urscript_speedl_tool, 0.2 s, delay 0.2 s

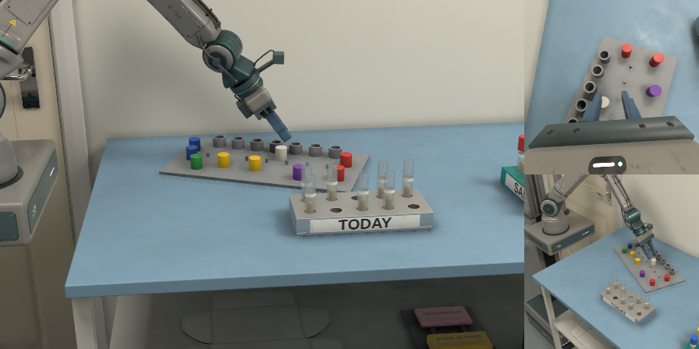R 38 562 1635, 56 83 10, 15 1 -99, 36. Base. Camera 1492, -1 38 93, 100 1 0

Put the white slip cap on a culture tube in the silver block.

speedl(in_tool([-0.013, -0.009, 0.020, 0.00, 0.00, 0.00]), a=5)
rq_move(171)
set_base([0.000, 0.000, 0.00])
